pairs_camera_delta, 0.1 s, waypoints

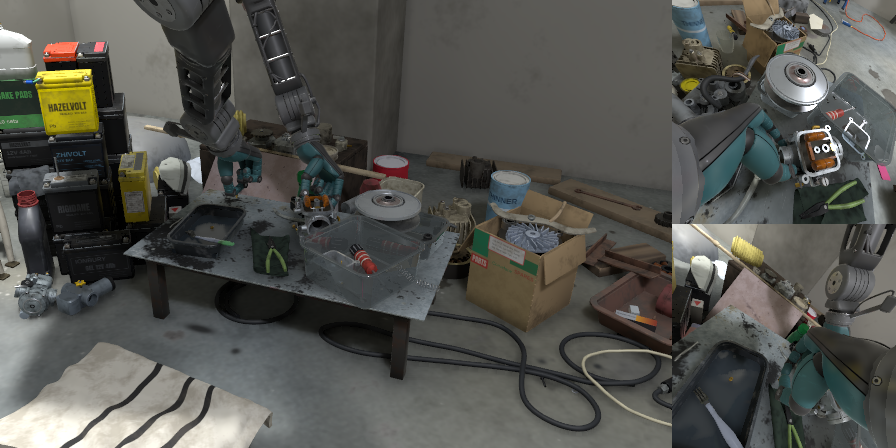R -191 -57 1272, -1 89 46, 40 -42 82, 0, tips 17 38 106, 19 52 108, 7 44 67, -10 42 60. L -41 -37 1323, -26 91 -32, -87 -37 -32, 17, tips 15 -24 124, 15 -67 125, 7 -45 63, -10 -43 56. Base. Camera 639, 2 -89 -46

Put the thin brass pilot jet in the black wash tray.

R: position x=-38 y=+20 z=+25 rotation rx=+0.2 ry=-2.2 rz=-1.2 thumb thumb_x=+1 thumb_y=+2 thumb_z=-2 index index_x=+0 index_y=-2 index_z=-1 middle middle_x=+0 middle_y=-1 middle_z=+1 ring ring_x=+0 ring_y=+0 ring_z=-1 | L: position x=+0 y=+0 z=+1 rotation rx=+0.1 ry=+0.0 rz=+0.0 grip=-15 thumb thumb_x=-1 thumb_y=-9 thumb_z=-2 index index_x=+0 index_y=+7 index_z=-2 middle middle_x=+0 middle_y=+0 middle_z=+0 ring ring_x=+0 ring_y=+0 ring_z=+1 | base forward=+0 left=+0 turn_left=+0.0
